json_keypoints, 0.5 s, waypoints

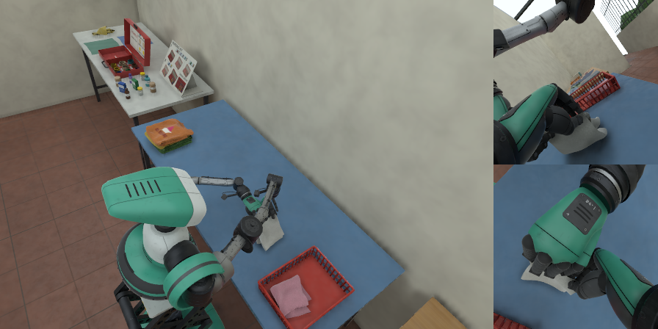R 570 23 114, 0 -63 -78, -2 78 -63, 1, tips 15 36 125, 21 52 126, 2 52 125, -13 47 122, -28 49 109. L 481 22 113, -1 -63 -78, 0 78 -63, 0, tips 15 -37 124, 21 -53 126, 4 -51 127, -13 -49 123, -27 -49 109. Base. Camera -141 -636 1395, 44 56 -70, 83 -56 7
{"right": {"points": [569.5, 98.9, 206.6, 570.2, 15.0, 120.2, 569.8, 31.1, 107.0], "thumb": [15.0, 35.8, 124.7], "index": [21.2, 51.7, 126.0], "middle": [2.5, 51.6, 125.4], "ring": [-13.0, 46.8, 121.9], "little": [-28.0, 49.3, 108.7]}, "left": {"points": [481.7, 96.9, 206.7, 480.9, 29.4, 106.9, 480.8, 13.9, 119.5], "thumb": [14.9, -37.4, 123.8], "index": [21.4, -53.1, 126.1], "middle": [3.6, -51.0, 127.3], "ring": [-12.5, -48.8, 122.5], "little": [-27.3, -49.2, 109.2]}, "base": [0.0, 0.0, 0.000]}

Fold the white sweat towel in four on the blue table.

{"right": {"points": [569.2, 104.4, 203.4, 569.6, 31.0, 108.0, 569.4, 47.8, 97.1], "thumb": [21.0, 78.0, 101.7], "index": [18.5, 26.5, 113.0], "middle": [4.8, 40.8, 119.2], "little": [-27.8, 49.2, 108.7]}, "left": {"points": [481.0, 103.1, 203.4, 480.7, 47.4, 96.6, 480.8, 30.5, 107.3], "thumb": [20.1, -76.2, 102.8], "index": [18.6, -28.6, 113.7], "middle": [5.3, -35.2, 118.2], "ring": [-11.5, -42.5, 119.1], "little": [-27.4, -49.6, 109.2]}}
